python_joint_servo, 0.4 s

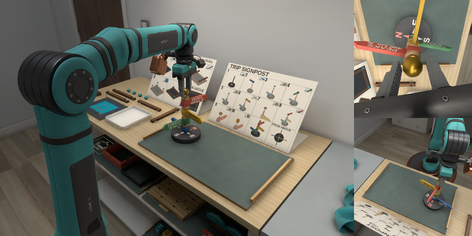R joints -28 1 94 0 85 -86, 594 283 227, 0 0 -100, -91 -40 0, 40. Camera 39 -519 624, 47 75 -47, 83 -55 -3
arm.servo_j([-0.489, 0.009, 1.647, -0.003, 1.482, -1.497])
arm.gripper.move(0.040)

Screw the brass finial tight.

arm.servo_j([-0.489, 0.010, 1.646, 0.000, 1.482, -2.481])
